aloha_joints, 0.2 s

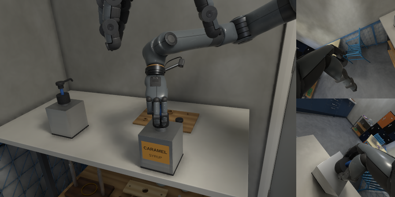R joints 20 61 -25 101 93 -69 -58, 525 -279 981, 2 -2 -100, 19 98 -1, 47, tips 16 12 124, 26 76 125, 6 76 125, -13 41 64. L joints 68 52 -42 119 57 -100 68, 571 86 1291, 0 0 -100, -100 0 0, 96, tips 17 13 122, 29 -106 123, 6 -107 125, -18 -107 121. Torso joints 795. Base. Camera 620 357 1322, -8 -92 -39, -99 12 -6
[1.183, 0.911, -0.738, 2.078, 0.995, -1.753, 1.183, 1.00, 0.017, 0.013, 0.122, 0.029, -0.106, 0.123, 0.006, -0.107, 0.125, -0.018, -0.107, 0.121, 0.351, 1.071, -0.434, 1.754, 1.625, -1.211, -1.010, 0.49, 0.016, 0.012, 0.124, 0.026, 0.076, 0.125, 0.006, 0.076, 0.125, -0.013, 0.041, 0.064, 0.795, 0.000, 0.000, 0.000]

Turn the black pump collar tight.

[1.184, 0.911, -0.738, 2.080, 0.994, -1.755, 1.184, 1.00, 0.017, 0.013, 0.122, 0.029, -0.106, 0.123, 0.006, -0.107, 0.125, -0.018, -0.107, 0.121, 0.194, 1.132, -0.402, 1.929, 1.383, -0.958, -0.513, 0.34, 0.017, 0.026, 0.123, 0.025, 0.068, 0.124, 0.006, 0.067, 0.123, -0.013, 0.041, 0.061, 0.795, 0.000, 0.000, -0.001]
